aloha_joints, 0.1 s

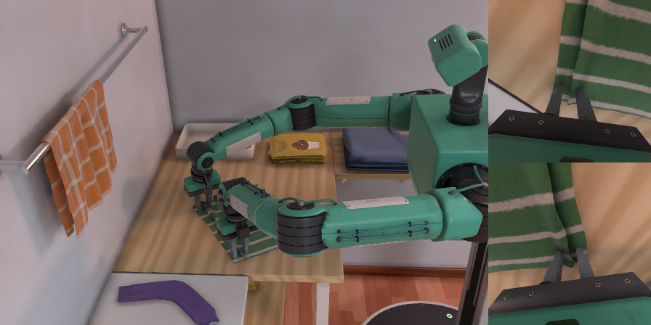R joints 83 17 -91 54 77 -85 -83, 782 -172 797, 8 -14 -99, 85 52 -1, 25. L joints 96 19 -111 84 97 -71 4, 638 58 797, 0 0 -100, -85 -52 0, 25. Torso joints 531. Base. Camera 459 1233 1807, 11 -85 -51, -99 -9 -6
[1.672, 0.328, -1.941, 1.463, 1.700, -1.245, 0.075, 0.23, 1.453, 0.301, -1.582, 0.948, 1.339, -1.488, -1.454, 0.23, 0.531, 0.000, 0.000, 0.000]

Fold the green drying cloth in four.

[1.667, 0.333, -1.936, 1.444, 1.702, -1.245, 0.052, 0.29, 1.454, 0.273, -1.581, 0.902, 1.337, -1.486, -1.471, 0.30, 0.531, 0.000, 0.000, 0.000]
